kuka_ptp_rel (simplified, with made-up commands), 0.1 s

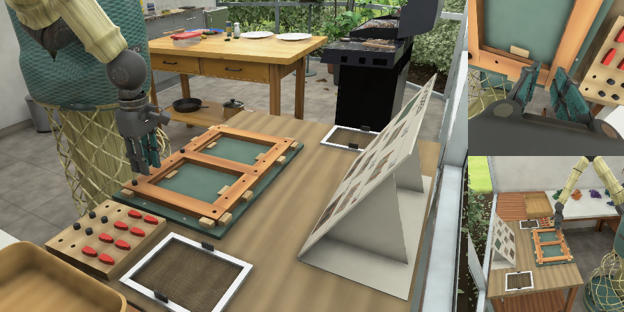R joints 147 32 -5 122 -52 -30 25, 585 -412 82, -1 0 -100, 0 -100 0, 28. Torso joints 680. Base. Camera 1161 -937 493, -46 75 -48, 87 49 -5

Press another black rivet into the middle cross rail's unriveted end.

PTP_REL {A1 0.76, A2 2.18, A3 -1.50, A4 -1.87, A5 0.16, A6 -1.46, A7 -3.11}
